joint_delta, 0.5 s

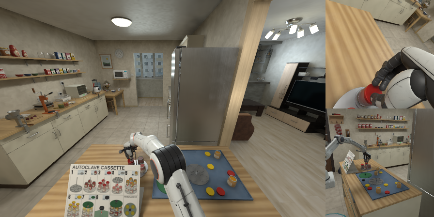R joints -30 46 72 4 31 -26, 726 428 100, -1 -1 -100, 78 63 -1, 15, tips 21 48 176, 33 84 178, 9 84 177, -14 59 87, -31 58 79. Torso joints 573. Base. Camera 36 158 818, 93 0 -37, 0 -100 0

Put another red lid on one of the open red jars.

R508421464438627495540t500479500i500521500m500521501r500499506l500499505 B500500500
